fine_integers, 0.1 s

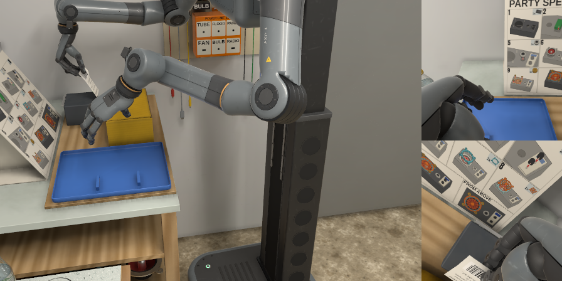R 519 -390 983, -53 7 -84, 84 -12 -53, 0, tips 17 39 123, 24 51 124, 6 53 124, -13 48 121. L 453 28 977, 0 -52 -86, -94 -29 18, 96, tips 17 13 122, 29 -105 124, 6 -107 125, -18 -107 121. Base. Camera 450 1131 1490, -22 -85 -47, -97 25 -1
51880,-39018,98304,-20186,-17543,5181,0,1670,3901,12301,2382,5087,12434,560,5251,12392,-1262,4777,12120,45286,2769,97651,21802,-15297,4277,9600,1673,1279,12181,2893,-10474,12393,560,-10735,12464,-1801,-10724,12092,0,0,0

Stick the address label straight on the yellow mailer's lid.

49879,-37742,98544,-21102,-14862,4868,29,1803,4889,11931,2294,4426,12171,560,4975,12253,-1217,4775,12120,44945,-116,97190,21259,-15929,4073,9600,1664,1377,12158,2923,-10556,12374,560,-10635,12462,-1791,-10706,12097,0,0,-2
